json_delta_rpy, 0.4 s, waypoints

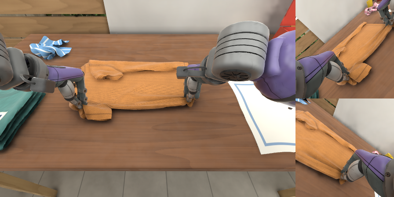R 497 -125 33, -5 0 -100, 100 0 -5, 0, tips 14 39 125, 19 51 126, 3 50 126, -13 47 122. L 455 184 54, -5 1 -100, -97 23 5, 0, tips 15 -39 126, 22 -50 126, 4 -51 126, -13 -47 122. Base. Head 0 49. Camera 210 0 349, 66 0 -75, 0 -100 0

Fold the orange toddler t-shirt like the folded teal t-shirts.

{"right": {"position": {"x": 11.7, "y": 0.1, "z": 13.0}, "rotation": {"roll": 0.0, "pitch": 3.2, "yaw": 0.0}, "thumb": {"thumb_x": 3.3, "thumb_y": 16.9, "thumb_z": -6.2}, "index": {"index_x": 0.0, "index_y": -12.7, "index_z": -5.3}, "middle": {"middle_x": 0.6, "middle_y": -5.3, "middle_z": -2.4}, "ring": {"ring_x": 0.0, "ring_y": -0.1, "ring_z": 0.0}}, "left": {"position": {"x": 24.6, "y": -0.1, "z": 29.2}, "rotation": {"roll": 0.5, "pitch": 3.2, "yaw": 1.9}, "thumb": {"thumb_x": 1.7, "thumb_y": -20.0, "thumb_z": -7.0}, "index": {"index_x": -2.1, "index_y": 11.1, "index_z": -4.2}, "middle": {"middle_x": 0.3, "middle_y": 5.4, "middle_z": -2.7}, "ring": {"ring_x": 0.0, "ring_y": -0.7, "ring_z": 0.0}}, "base": {"forward": 0.1, "left": 0.0, "turn_left": 0.0}}
